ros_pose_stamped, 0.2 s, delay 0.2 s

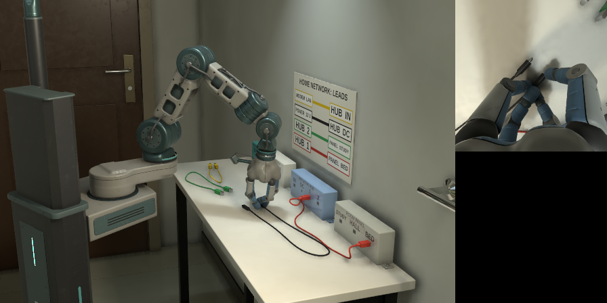R 371 -338 21, 5 14 -99, 94 -33 0, 2, tips 0 -10 158, 47 0 156, 0 11 158, 7 0 143. Base. Camera -942 -1349 666, 72 63 -28, 66 -75 0
pose: {position: {x: 0.3712, y: -0.3380, z: 0.0207}, orientation: {x: -0.814, y: -0.576, z: -0.059, w: 0.044}}
gripper: {position: 0.0021}
thumb: {thumb_x: 0.0000, thumb_y: -0.0105, thumb_z: 0.1581}
index: {index_x: 0.0470, index_y: 0.0000, index_z: 0.1558}
middle: {middle_x: 0.0000, middle_y: 0.0107, middle_z: 0.1584}
ring: {ring_x: 0.0074, ring_y: 0.0000, ring_z: 0.1429}
base: {forward: 0.0000, left: 0.0000, turn_left: 0.000}

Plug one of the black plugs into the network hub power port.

pose: {position: {x: 0.3704, y: -0.3390, z: 0.0398}, orientation: {x: -0.807, y: -0.571, z: -0.121, w: 0.090}}
gripper: {position: 0.0000}
thumb: {thumb_x: 0.0000, thumb_y: -0.0049, thumb_z: 0.1546}
index: {index_x: 0.0472, index_y: 0.0000, index_z: 0.1576}
middle: {middle_x: 0.0000, middle_y: 0.0049, middle_z: 0.1531}
ring: {ring_x: 0.0076, ring_y: 0.0000, ring_z: 0.1433}
base: {forward: 0.0003, left: 0.0000, turn_left: 0.001}
